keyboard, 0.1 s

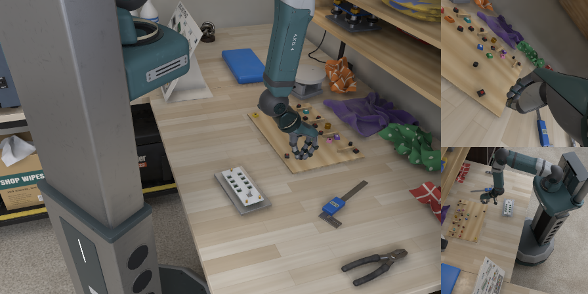R 248 700 918, 0 100 0, 95 0 31, 3, tips 15 40 124, 24 57 125, 7 59 125. Base. Camera 761, 1 59 81, 100 -2 0

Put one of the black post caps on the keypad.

> a21 r1 s5 q1 x3
